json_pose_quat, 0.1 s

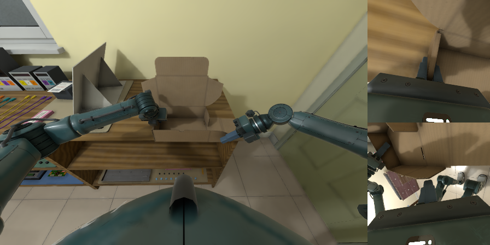R 417 -165 853, 0 74 -67, -1 -67 -74, 0. L 553 129 832, 50 0 -87, -1 -100 0, 9. Base. Head 0 45. Camera 111 0 1262, 71 0 -71, 0 -100 0
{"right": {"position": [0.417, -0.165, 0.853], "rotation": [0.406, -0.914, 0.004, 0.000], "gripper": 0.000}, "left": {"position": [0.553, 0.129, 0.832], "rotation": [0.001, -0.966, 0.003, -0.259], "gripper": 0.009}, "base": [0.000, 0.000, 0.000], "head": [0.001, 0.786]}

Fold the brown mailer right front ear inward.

{"right": {"position": [0.447, -0.177, 0.852], "rotation": [0.405, -0.914, -0.014, 0.007]}, "left": {"position": [0.548, 0.130, 0.826], "rotation": [0.004, -0.966, -0.009, -0.259], "gripper": 0.000}}
